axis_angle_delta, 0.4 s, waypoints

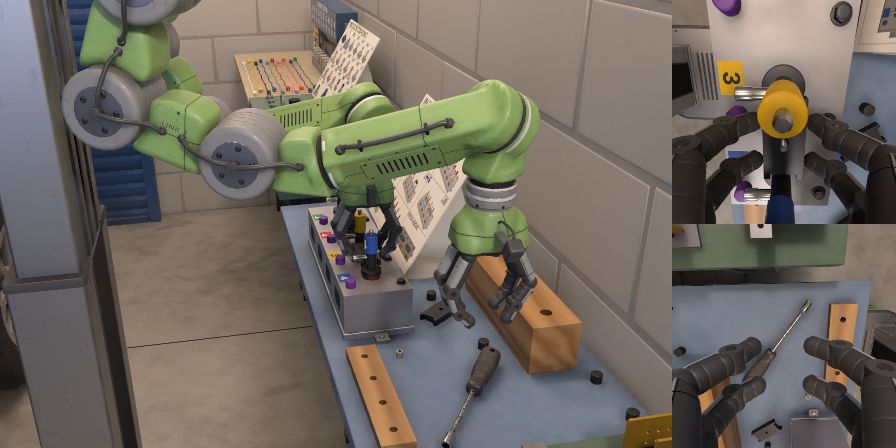R 456 -332 198, 0 0 -100, -100 0 0, 33, tips 19 -25 146, 18 24 145, -18 24 145, -18 -24 145. L 386 39 116, 0 0 -100, 100 0 0, 35, tips 18 25 146, 18 -26 146, -18 -26 146, -18 25 146. Base. Camera 131 -1096 682, 16 90 -41, 98 -18 -2

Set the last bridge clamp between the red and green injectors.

right position: 1.2 7.0 0.0; rotation: 0.00 0.01 -1.00 10.0; gripper: 4.3; thumb: 0.0 -0.5 0.1; index: 0.0 0.5 0.1; middle: 0.0 0.6 0.2; ring: 0.0 -0.5 0.1
left position: 1.1 1.4 6.5; rotation: 0.01 -0.18 0.98 0.5; gripper: 5.5; thumb: 0.0 0.9 0.0; index: 0.0 -1.0 0.1; middle: 0.0 -1.0 0.1; ring: 0.0 1.0 0.1
base: 0.0 0.0 0.0
